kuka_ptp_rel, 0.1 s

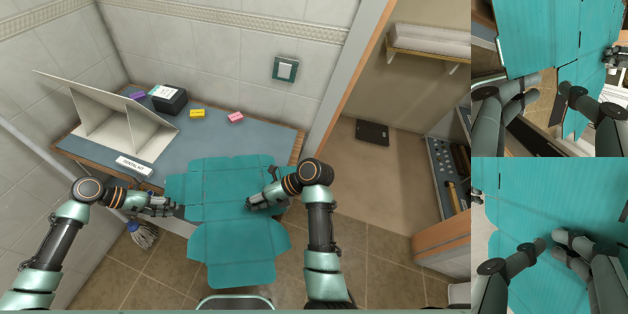R joints 2 -9 109 32 -107 83, 418 -50 36, 0 64 -77, 31 -73 -60, 5, tips 0 -12 145, 12 11 147, -12 8 145. L joints -6 31 104 80 -83 97, 408 201 29, 9 -76 -64, -4 -65 76, 20, tips 0 19 146, 12 -18 146, -12 -19 147. Torso joints 742. Base. Head 0 52. Camera 127 1 657, 61 0 -79, 0 -100 0

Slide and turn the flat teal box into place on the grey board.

R: PTP_REL {A1 -0.08, A2 -0.06, A3 0.14, A4 -0.06, A5 -0.04, A6 -0.02}
R: GRIP(10.0)
R: SET_middle({middle_x 0.0, middle_y 1.0, middle_z 0.6})
L: PTP_REL {A1 0.27, A2 -0.06, A3 -0.16, A4 -0.02, A5 -0.26, A6 -0.18}
L: GRIP(20.9)
